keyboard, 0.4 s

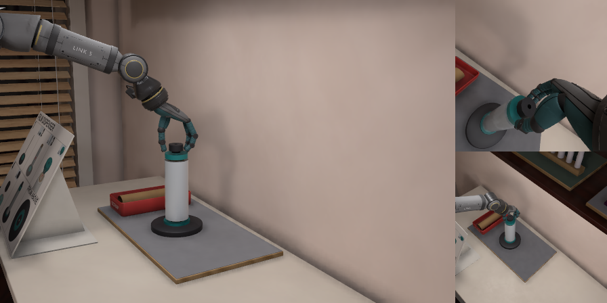R -123 259 1190, -2 100 -1, 94 2 34, 43, tips 13 11 105, 19 67 106, 4 66 105. Base. Camera 1241, 0 22 98, 100 -1 0

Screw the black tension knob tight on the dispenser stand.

> d1 r1 w1 i1 q43 x1 thumb 0 2 0 index 0 -1 0 middle 0 -1 0
